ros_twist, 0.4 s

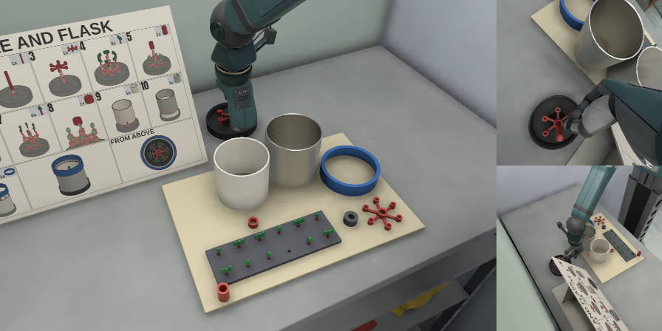R 712 153 48, 65 -5 -76, -76 9 -65, 0, tips 21 25 125, 20 40 114, 6 40 63. Base. Camera 131 447 573, 61 -34 -72, -50 -87 -1

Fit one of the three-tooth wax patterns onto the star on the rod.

twist: {linear: {x: 0.000, y: 0.000, z: -0.005}, angular: {x: 0.00, y: 0.00, z: 0.00}}
gripper: {position: 0.000}
thumb: {thumb_x: 0.000, thumb_y: 0.000, thumb_z: 0.000}
index: {index_x: 0.000, index_y: 0.000, index_z: 0.000}
middle: {middle_x: 0.000, middle_y: 0.000, middle_z: 0.000}
cmd_vel: {linear: {x: 0.000, y: 0.000}, angular: {z: 0.000}}
